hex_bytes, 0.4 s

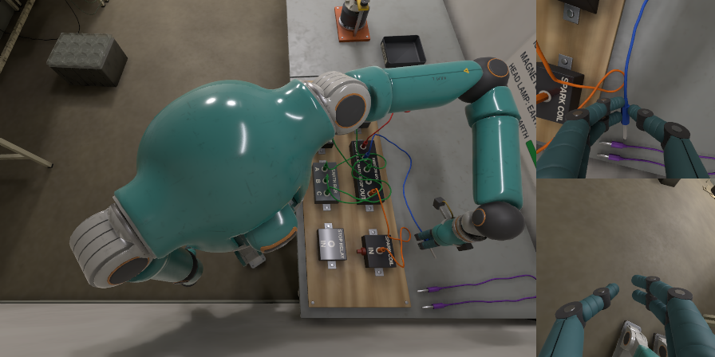R -436 1220 141, -33 74 58, 44 -43 79, 17, tips 0 -18 145, 12 16 146, -12 16 146. L 396 726 99, -2 100 0, 97 2 26, 5, tips 0 12 145, 12 -9 146, -12 -11 147. Base. Camera 1580, -5 93 36, 100 5 0

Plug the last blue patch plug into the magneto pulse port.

800800800800800800DDF800800800800800800800800800AD08084C8A518F05CCFFF80080C803800800800800800800800800800
